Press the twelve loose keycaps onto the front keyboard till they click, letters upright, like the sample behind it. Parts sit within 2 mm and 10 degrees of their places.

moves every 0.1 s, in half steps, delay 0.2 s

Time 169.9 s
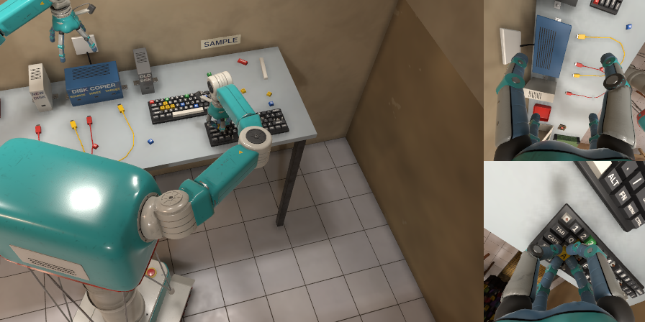C556 R491830507500600500596500527012t500487622i513500622m500512622r488500622e517768441 L370768539500600500597500475126t500573623i573500623m500427623r427500623e319734491

R497502499
hold
hold
hold
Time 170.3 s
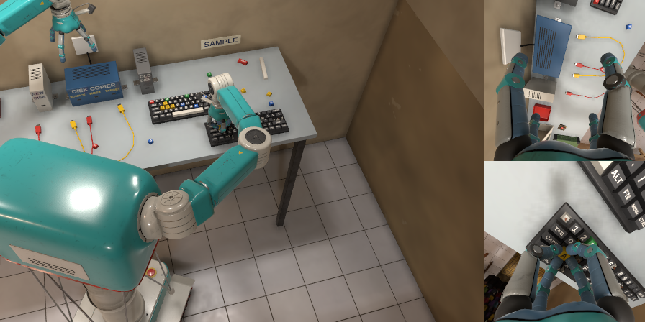C556 R492832508500600499596500527011t500487622i513500622m500512622r488500622e517769441 L370768539500600500597500475126t500573623i573500623m500427623r427500623e319734491

R499500498t500502499i498500499m500498499r502500499
R501504497t500499500i499500500m500499500r501500500
Rt500498500i502500500m500502500r498500500
hold
hold
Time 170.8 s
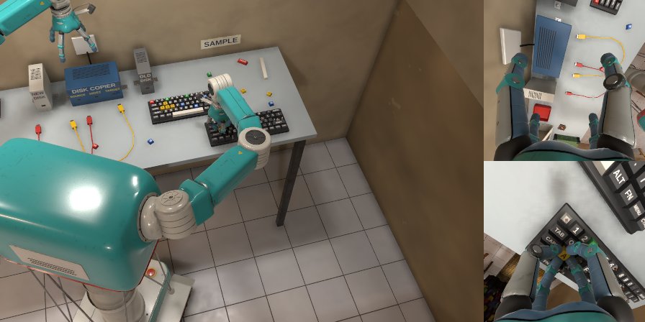C556 R492833507500600500596500527012t500486622i513500622m500512622r487500622e517769441 L370768539500600500597500475126t500573623i573500623m500427623r427500623e319734491

hold
R499498498t500499501i501500501m500503501r498500501
Ri502500501
Rt500498501r498500501
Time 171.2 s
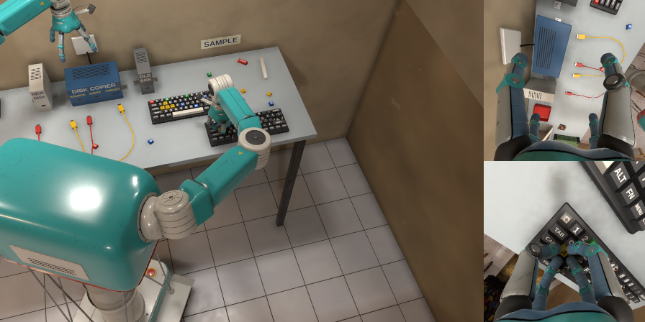C556 R492833507500600500596500527016t500485623i515500622m500515622r485500622e517769441 L370768539500600500597500475126t500573623i573500623m500427623r427500623e319734491

R499498498500498500500
Rm500501500
hold
Rt500503500i497500500m500496500r503500500
R499494498t500504500i496500500r504500500
R499492498t500504500i496500500m500495500r504500500
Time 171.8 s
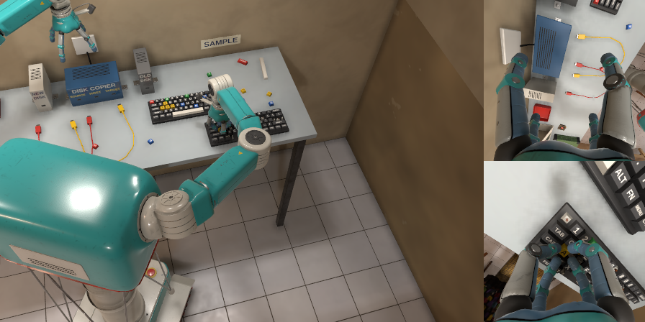C556 R492833507500600500596500527019t500484623i516500623m500516623r484500623e517769441 L370768538500600500597500475126t500573623i573500623m500427623r427500623e319734491

R502492499t500504500i495500500m500495500r505500500
R501492497t500504500i495500500m500495500r505500500
R499494498t500504500i495500500m500495500r505500500
Rt500504500i495500500m500495500r505500500
